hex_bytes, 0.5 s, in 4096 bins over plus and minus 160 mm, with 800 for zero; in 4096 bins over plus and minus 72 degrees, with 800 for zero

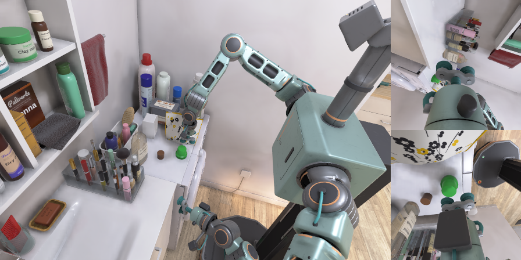R 60 784 794, 2 100 3, 100 -1 -7, 40. L 39 719 401, -75 26 60, -21 -97 16, 40. Camera 1736, 8 66 75, 99 -13 0

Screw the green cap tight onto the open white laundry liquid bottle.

7F38038317F87FE7F4000800800800800800800000
